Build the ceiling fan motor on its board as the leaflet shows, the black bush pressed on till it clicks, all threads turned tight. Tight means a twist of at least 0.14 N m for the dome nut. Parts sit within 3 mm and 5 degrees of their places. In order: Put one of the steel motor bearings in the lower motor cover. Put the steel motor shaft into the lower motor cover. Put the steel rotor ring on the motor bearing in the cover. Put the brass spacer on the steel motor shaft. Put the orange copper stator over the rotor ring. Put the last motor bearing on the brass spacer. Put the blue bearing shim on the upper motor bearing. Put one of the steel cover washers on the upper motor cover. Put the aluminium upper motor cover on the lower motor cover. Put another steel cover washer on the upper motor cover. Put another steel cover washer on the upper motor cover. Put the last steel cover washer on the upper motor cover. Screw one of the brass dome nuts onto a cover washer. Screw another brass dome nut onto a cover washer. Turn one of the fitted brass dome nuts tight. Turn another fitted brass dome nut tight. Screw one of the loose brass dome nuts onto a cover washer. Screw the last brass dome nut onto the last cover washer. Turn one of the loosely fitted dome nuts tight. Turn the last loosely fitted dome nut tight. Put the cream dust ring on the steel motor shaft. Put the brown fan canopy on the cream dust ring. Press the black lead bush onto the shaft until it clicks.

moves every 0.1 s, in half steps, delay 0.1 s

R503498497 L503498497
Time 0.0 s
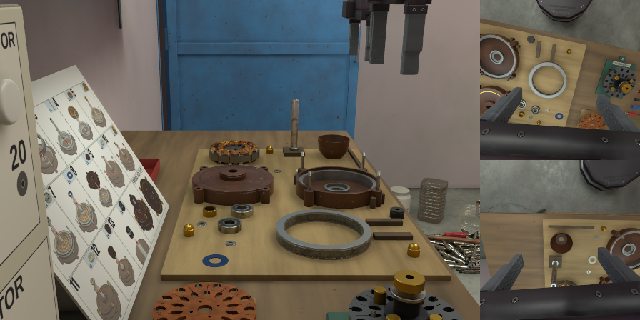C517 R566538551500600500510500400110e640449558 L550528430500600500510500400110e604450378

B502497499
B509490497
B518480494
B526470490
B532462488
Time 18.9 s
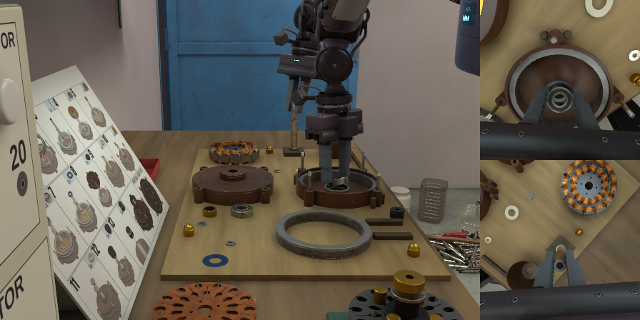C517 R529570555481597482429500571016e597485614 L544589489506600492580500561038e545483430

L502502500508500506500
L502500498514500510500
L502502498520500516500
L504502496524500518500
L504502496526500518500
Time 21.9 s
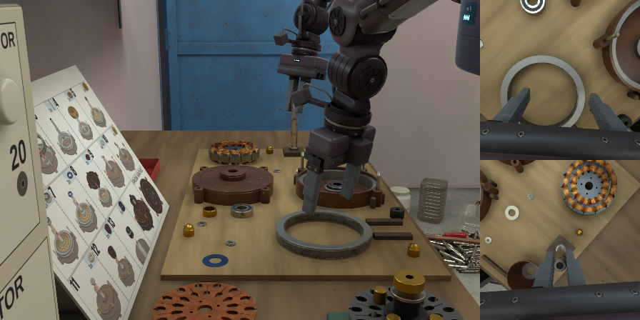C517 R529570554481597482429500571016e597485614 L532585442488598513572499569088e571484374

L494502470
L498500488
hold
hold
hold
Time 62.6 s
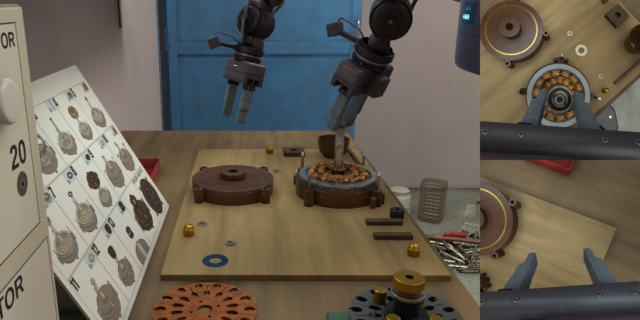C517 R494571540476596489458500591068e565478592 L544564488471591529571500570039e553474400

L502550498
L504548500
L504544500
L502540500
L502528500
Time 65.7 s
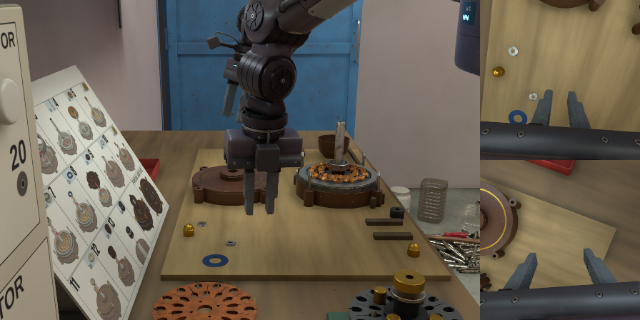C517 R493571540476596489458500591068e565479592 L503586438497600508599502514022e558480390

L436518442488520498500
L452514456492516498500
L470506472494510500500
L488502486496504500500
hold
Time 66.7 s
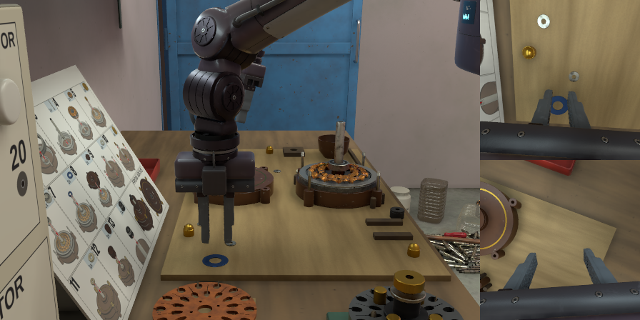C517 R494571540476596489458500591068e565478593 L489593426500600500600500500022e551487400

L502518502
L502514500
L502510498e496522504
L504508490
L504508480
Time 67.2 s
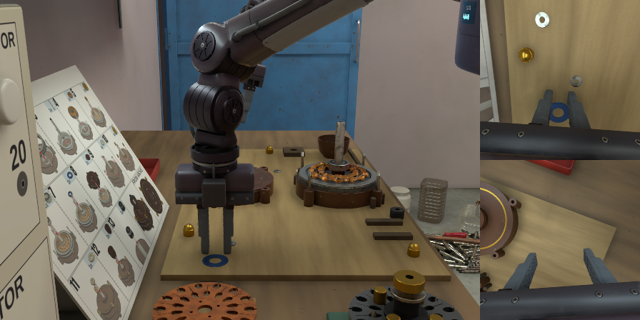C517 R494571540476596489458500591068e565478593 L489596427500600500600500500022e550490401

L504508468
L504508462
L504508464
L504508466
L506508472
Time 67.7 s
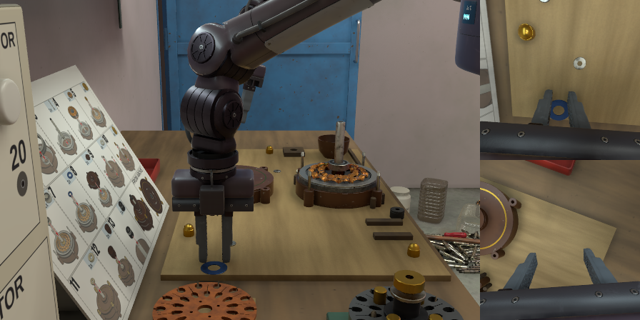C517 R494571540476596489458500591068e565479592 L489596418500600500600500500022e552490397

L504508476
L504508472
L506508472
L506508482
hold
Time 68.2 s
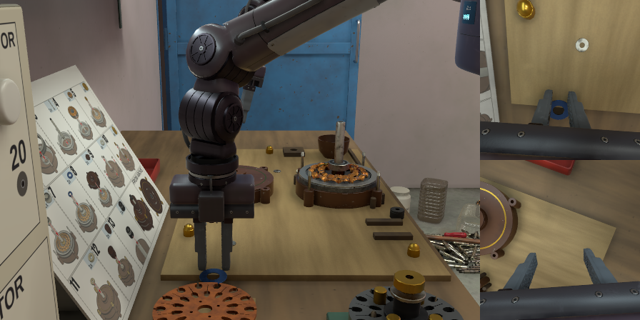C517 R494571540476596489458500591068e565479592 L489596414500600500600500500022e553490396

hold
L504492498
L504478500
L502468520
L504470536
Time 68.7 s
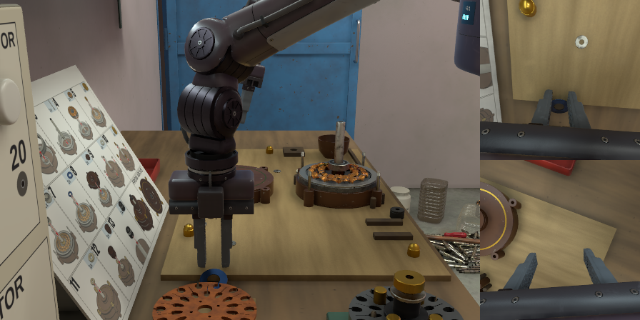C517 R493571539476596489458500591068e565479592 L489593415500600500600500500022e553488395

L502482538
L500494530
L500500516
hold
hold
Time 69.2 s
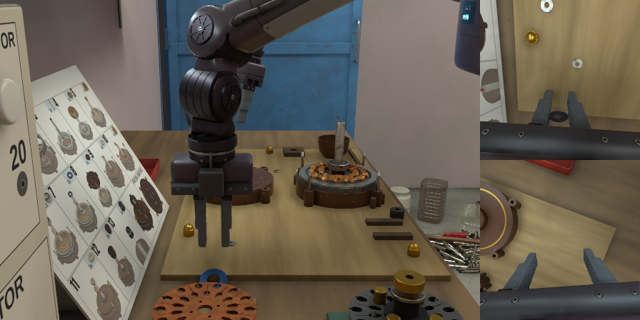C517 R493571540476596489458500591068e565478593 L488591421500600500600500500022e552487398

hold
L504500484504500502528
L504504466510500502500
L504506454512500500500
L504508452512500500500
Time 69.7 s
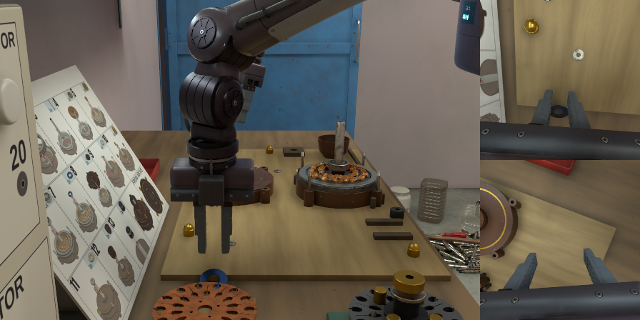C517 R494571540476596489458500591068e565478593 L489591415500600506600500500024e555488393

L504508454512500500500
L504508462512500500500
L502512476
L502518492
L504522500500500500500
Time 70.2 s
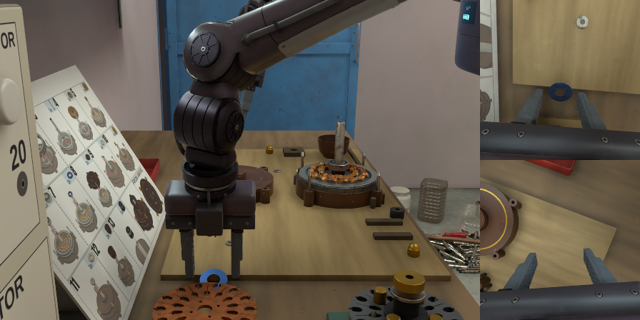C517 R494570539476596489458500591068e565478593 L489595406500599514600500500050e557490389

L504518500
L502510500
hold
hold
L504500500500500500480
hold
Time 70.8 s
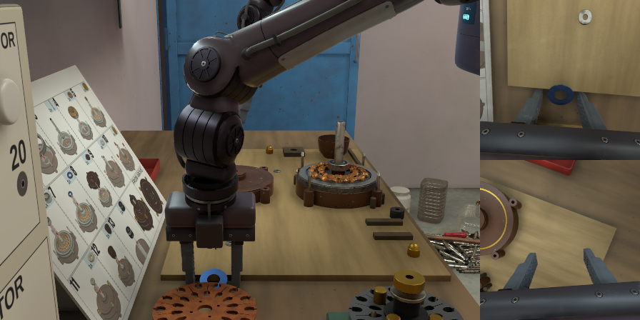C517 R494571540476596489458500591068e565478593 L489598406500599514600500500050e556493390

hold
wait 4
L502500502500500500504
hold
hold
hold
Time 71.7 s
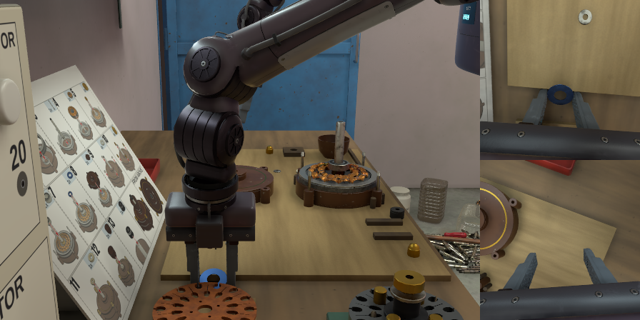C517 R494571540476596489458500591068e565478592 L489598406500599514600500500037e556493390

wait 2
L504480500
L506458504
L516442522498498500500
L530438542494496500500
L540444558492496500500
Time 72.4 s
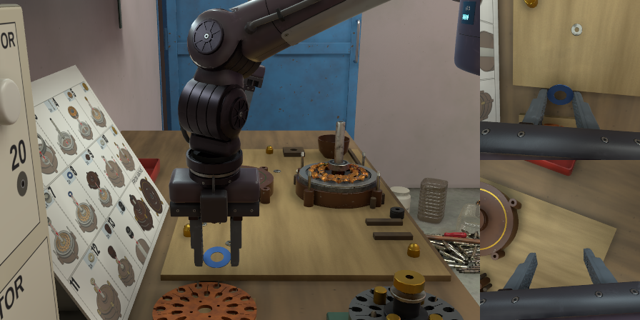C517 R493571539476596489458500591068e565478593 L492587411499599512600500501037e559486386

L548452568492494498500
L550458574490494498500
L550458574490494498500
L550458574490494498500
L550458574490492498500
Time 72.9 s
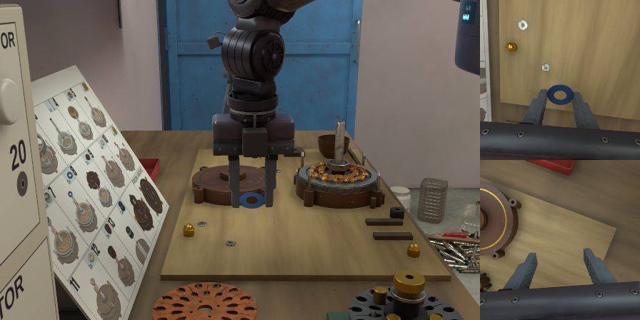C517 R493571540476596489458500591068e565478592 L505575431500600502600500507037e560479386

L550456574490492498500
L550456572490494498500e482462544
L550458572490494498500e484446556
L552458572490494498500e486444564
L552458574492494498500e488446570
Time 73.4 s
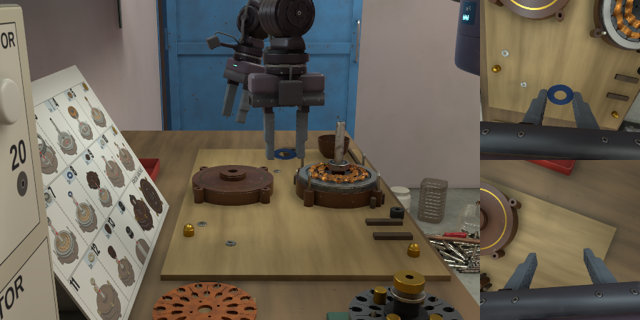C517 R493571540476596489458500591068e565479592 L519563451501600492599500513037e556467399

L550460574492492498500e492444576
L552466574490492500500e494452582
L554474576490494500500e496464586
L554486578490494498500e498472592
L554496578492494496500e496486592
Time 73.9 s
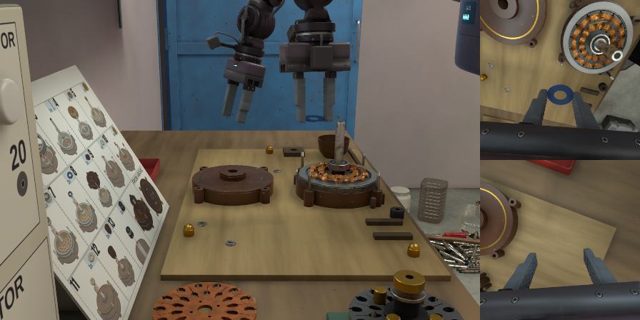C517 R494571540476596489458500591068e565479592 L533555473503598483598501520037e556454422

L552502574492494498500e502490590
L548506566492494498500e504496584
L536504548494494498500
L524502530
L512502512
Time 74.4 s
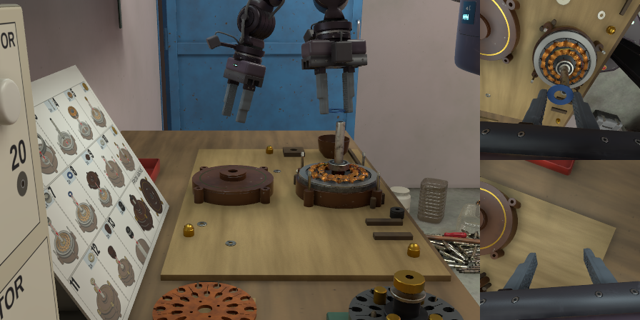C517 R494571540476596489458500591068e564478592 L543556489506597476597500525037e556453439

L504500502500500500500
L502498498
hold
L504500496
L506506490
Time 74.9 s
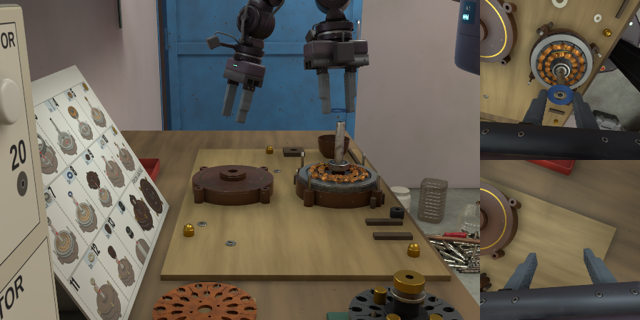C517 R493571540476596489458500591068e564478592 L544557490506597476597500525037e556454441

L508514484502500502500
L506516482504500502500
L506514484
L504512490
L504514496
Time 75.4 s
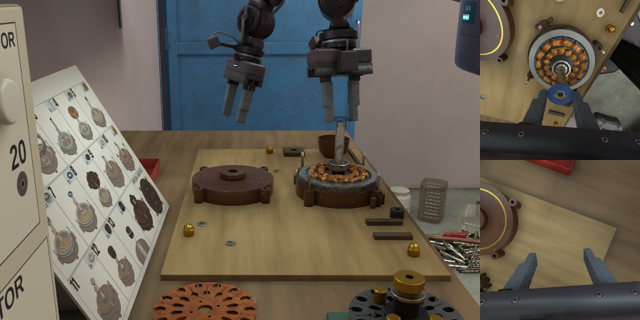C517 R493571540476596489458500591068e564478592 L545561486505597478597501525037e555455437

L502524500
L502536500
L502546498
L502550498
L502548500
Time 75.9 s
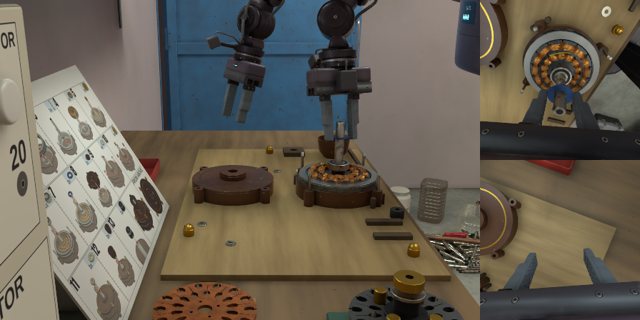C517 R494571540476596489458500591068e565478592 L545570486505597478597500525037e552460439

L502544500
L502530500
L502516500502500502500
L502508500
hold
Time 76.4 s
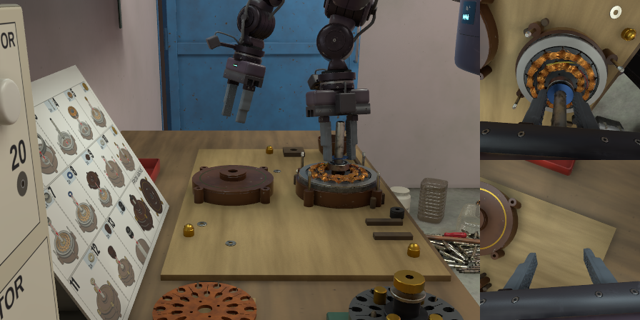C517 R494571540476596489458500591068e565478592 L545579486505597478597501525037e550466442

hold
hold
L502498500500500500510
hold
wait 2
L504486496
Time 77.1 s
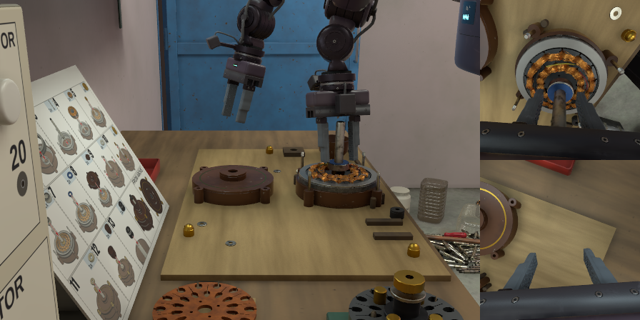C517 R494571540476596489458500591068e565479592 L545579487505597478597501525047e550467442

L504466494
R502500486 L506458474502492500481
R504502468500496500500 L512464440504480502500
R502508446500490500500 L496482422508472504500e506484410
R502512422502484500500 L464506422508468504500
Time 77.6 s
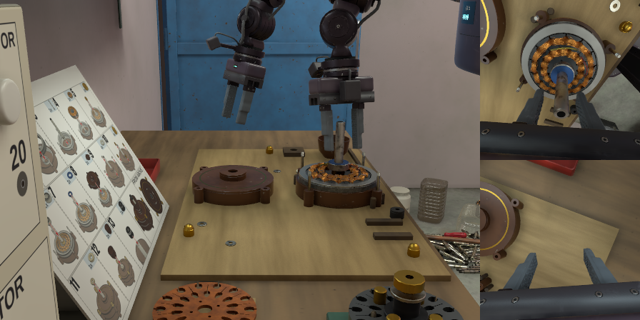C517 R494571536476596488456500590068e562479589 L546571479505598481594502535036e551461427

R502514410500482500500 L440520428506466504500
R502516406500480500500 L430526436506466504500
R504516408500480500500e462506434 L426528440506468506500
R504514404500480500500e464506430 L426528440506468506500e498536452
R504514408500482502500e468510430 L428526438506468506500e498548450
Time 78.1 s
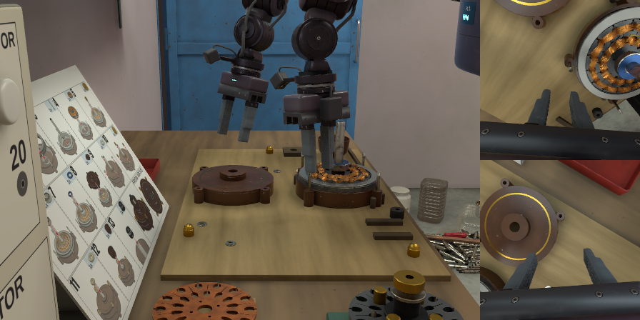C517 R493576513479597485442500581068e553480576 L530577462506599489580502560028e552465413

R504514414500482500500 L428526436506468508500e498558452
R504510430500486500500 L428526438506468508500e500550462
R504506450498490500500 L426526438504468506500e500538476
R502502474498494502500 L428526442504470506500e498546482
R502500492 L432524446506470506500e498544486
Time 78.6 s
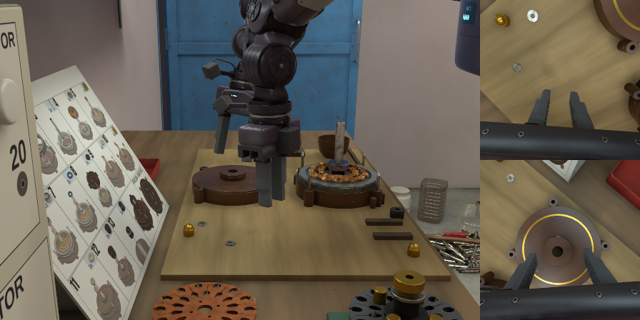C517 R494579492482597482430500572068e547482561 L509585444503600496557502582028e552477401

R504498500500500500500 L444520454504474506500e496536496
L460512468502482504500e494522506
R502498502 L480506484502490504500
L494500496
hold
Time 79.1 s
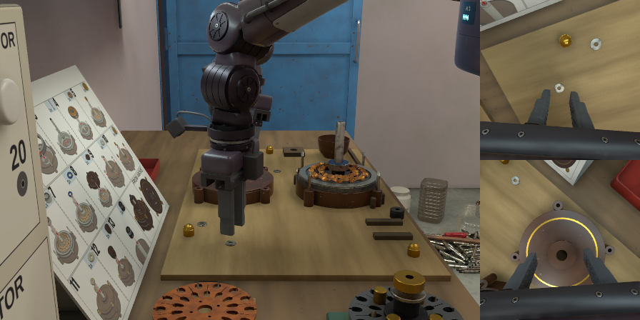C517 R494579490481597482430500571068e547483560 L495590433500600500539500592028e552485398

L502498502
hold
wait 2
R502498504 L504498504
hold
hold
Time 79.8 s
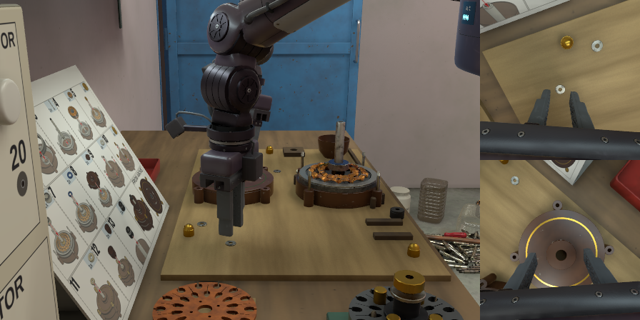C517 R494580491481597482430500571068e547483560 L495590433500600500539500592028e552485398

L502498502
hold
R502502502 L502502500
R502514502 L502514500
R502526502 L500526500
R502528500 L500526500
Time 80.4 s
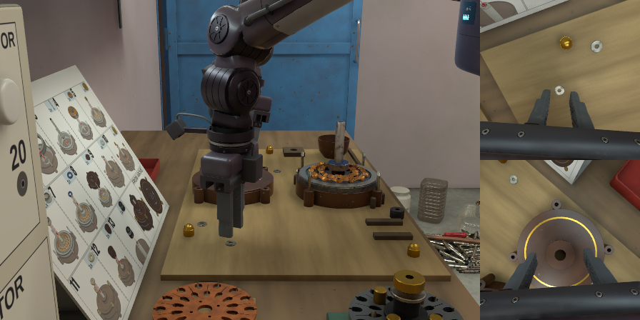C517 R494581491481597482430500571068e547483560 L495591433500600500539500592028e552486399

R502522500 L502520502500500500481
R504518502 L502510502
R504516502 L502502500500500500500
R502510502
hold
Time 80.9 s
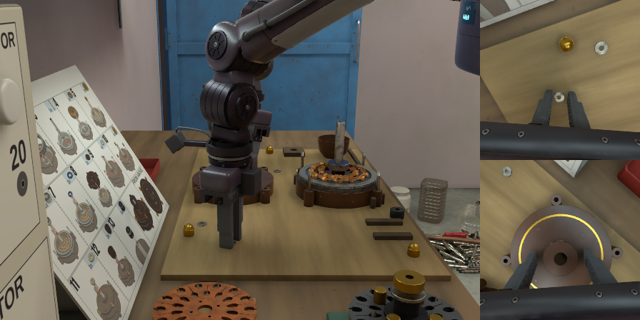C517 R494588491482597482430500571068e546487559 L494596433500600500539500592016e551489400

hold
R502498500500500500470 L504502500500500500493
hold
hold
R502498502
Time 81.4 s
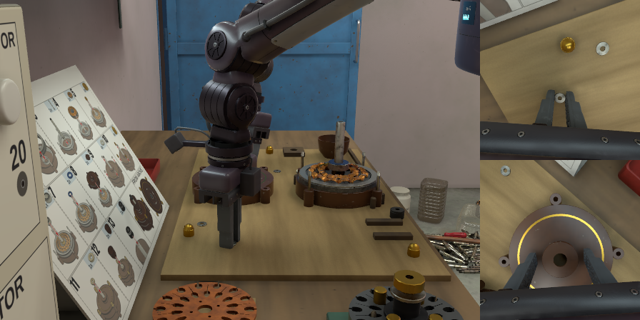C517 R494588491482597482430500571068e546488558 L494596433500600500539500592016e551489400

hold
hold
hold
hold
R502478502
R504456502
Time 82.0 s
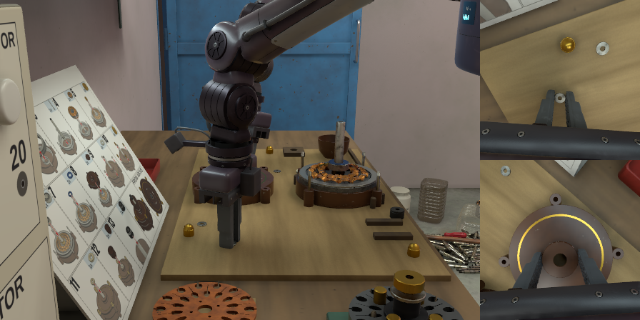C517 R494587491482597482430500571052e546487559 L494596433500600500539500592016e551489400

R512428498
R526412496
R538408494
R550414494
R556416494
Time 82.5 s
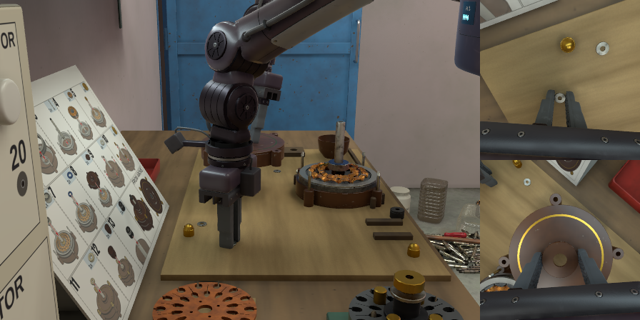C517 R501565490481597482430500571052e550475565 L494596433500600500539500592016e551489400

R560418492
R570428492e518462516
R580442490e518466514
R590464488e512480512
R596484487500498500500e506492508
